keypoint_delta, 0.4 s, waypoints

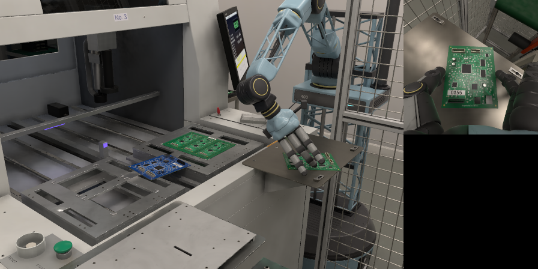R 346 537 1232, 67 74 -5, -7 -1 -100, 115, tips 0 -70 176, 30 122 160, 0 68 178, -30 125 157. Camera 1472, 0 36 93, 100 0 0

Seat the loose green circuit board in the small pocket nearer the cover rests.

R500510496500500504499500495t500500500i500504496m500500500r500501499
